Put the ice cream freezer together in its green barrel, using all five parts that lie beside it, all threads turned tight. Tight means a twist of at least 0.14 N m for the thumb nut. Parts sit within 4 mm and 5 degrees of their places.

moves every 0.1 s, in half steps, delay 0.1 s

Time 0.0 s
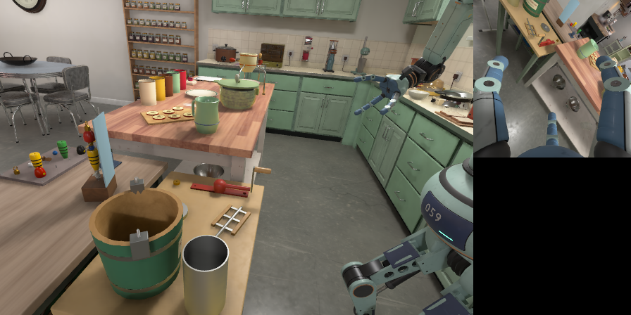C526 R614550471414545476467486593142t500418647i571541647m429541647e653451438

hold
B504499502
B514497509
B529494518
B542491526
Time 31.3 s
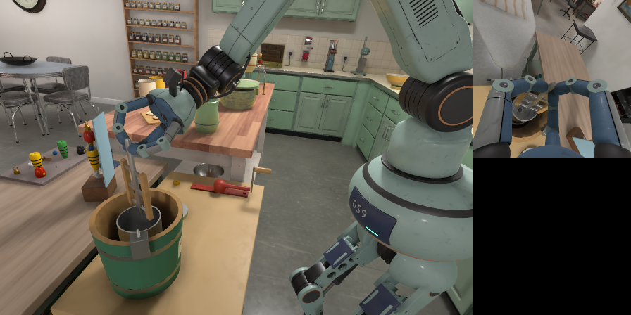C526 R454550348442545432423496564006t500484632i509506630m495505632e548456386

hold
hold
R504504500496500504500
R506508502492500510500
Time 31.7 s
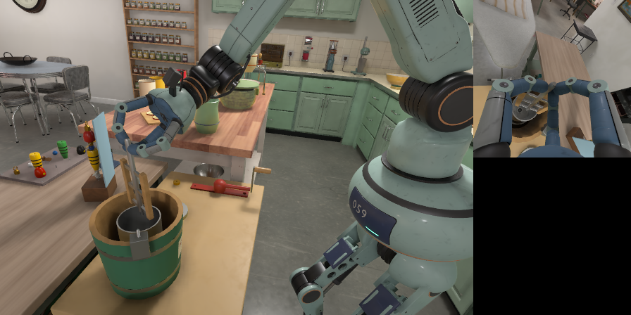C526 R454550348442545432423496564006t500484632i509506630m495505632e548456386

R504512504490500509500
R502512502494500506500
R502510500
R506506496
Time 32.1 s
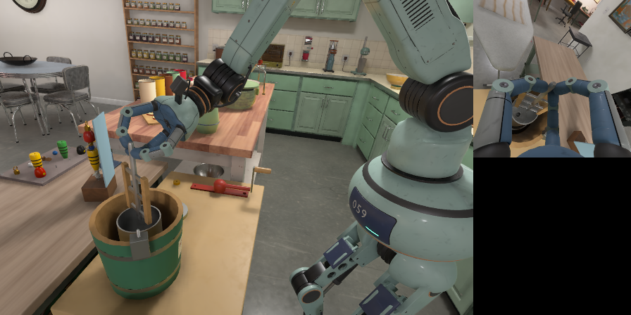C526 R455552349440538430423496564006t500484632i509506630m495505632e545459387

R506504494
R502504498
R500508500
R500508502
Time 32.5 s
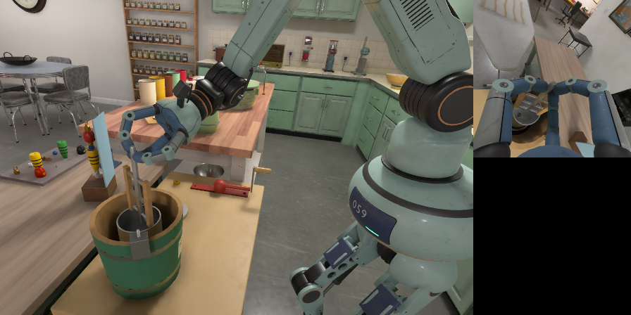C526 R456553348440538430423495564006t500484632i509506630m495505632e544459387

hold
R500502500
Ri500499499
hold
R498506504496500498500
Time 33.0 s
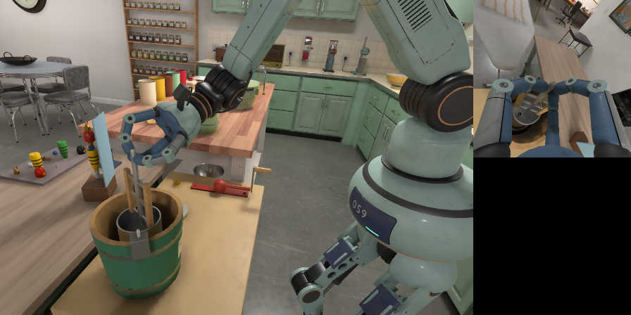C526 R456554348440538430423495564006t500484632i509506630m495505632e544460387

R492522508494500494500
R488540509497500490500
R492550506503500488500
R498554502515500485500
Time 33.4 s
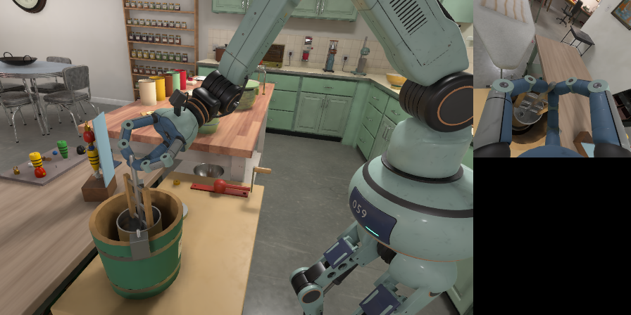C526 R454559349441539429423500564007t500484632i510506630m495505632e540463388

R500552500527500475500
R502548498536500470500
R500544498540498468500
R498540500538500470500
